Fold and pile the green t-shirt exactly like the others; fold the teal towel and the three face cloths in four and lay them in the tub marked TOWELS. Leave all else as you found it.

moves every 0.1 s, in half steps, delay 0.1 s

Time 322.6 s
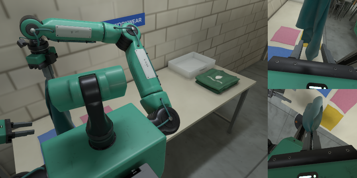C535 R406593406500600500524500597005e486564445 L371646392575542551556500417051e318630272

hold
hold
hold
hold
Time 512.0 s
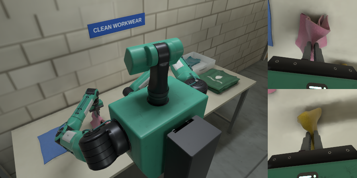C535 R481724482500600500584500555010e553625516 L415729495500600500582500557009e398680402

R515424519 L507434492
R522430528 L507436489e486474508
R528438539500498500500 L510434487
R534448547 L515436483
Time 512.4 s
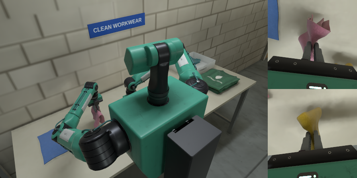C535 R484708487500600500583500555010e562616516 L416715494500600500582500557009e395675403

R539458553502498499500e555476493 L521442478e485476504
R541466557e554480491 L525446473e473462498
R539472556 L527454466e469458496
R539476556 L530462464e472462494
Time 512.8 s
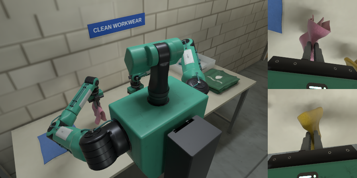C535 R492700499500600500583500556010e575611514 L421703489500600501582500557009e391669403

R538480552502498499500 L532472463e477468493
R536482550 L533474464e478466494
R533484545 L531478465e479464496
R532486541 L528480468e483466498
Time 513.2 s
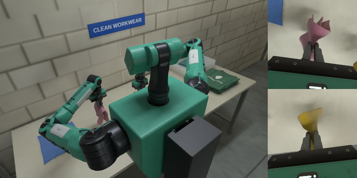C535 R500696511500600500582500557010e586610512 L428697482500600501582500557009e385662401

R528486536 L525482470e485468497
R523486533 L522484473e489474499
R516490523 L515488481e496486501
hold
